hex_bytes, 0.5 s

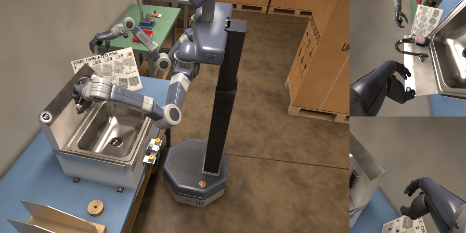R -422 767 1326, -42 88 -22, -85 -46 -26, 35, tips 15 22 124, 24 71 125, 7 72 125, -10 40 66, -21 39 59. L -376 713 799, -57 82 -7, 26 10 -96, 37, tips 15 -21 124, 24 -73 125, 6 -73 125, -10 -41 66, -22 -39 60. Base. Camera 1927, 1 69 72, 100 -2 0

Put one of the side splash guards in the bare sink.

3ED7528AB800946C80A3E8008008008008008008008008008008008008008008008008008008008008009CB800800800800800800800800800800800800800800800800800800
